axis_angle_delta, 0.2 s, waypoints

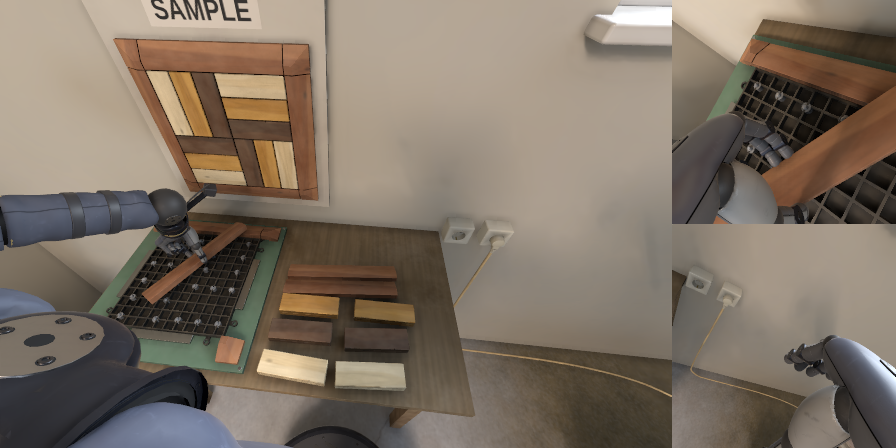R 380 -360 386, 0 0 -100, 100 0 0, 96, tips 15 -12 123, 21 106 124, 4 106 125, -13 107 122, -28 104 102. L 369 547 69, -5 -25 -97, -19 -95 25, 45, tips 15 -17 124, 24 -76 125, 6 -77 125, -10 -42 56, -22 -42 51. Base. Head 24 47. Camera 123 33 655, 62 28 -73, 41 -91 0

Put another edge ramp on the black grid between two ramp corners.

right position: 0.0 0.0 0.0
left position: -2.8 4.9 0.1; rotation: 0.05 0.02 1.00 8.5; gripper: 3.0; thumb: 0.2 -2.9 -0.7; index: -0.1 1.5 -0.3; middle: 0.0 1.5 -0.4; ring: 0.0 0.0 0.0; little: 0.0 0.0 0.0
base: 0.0 0.0 0.0
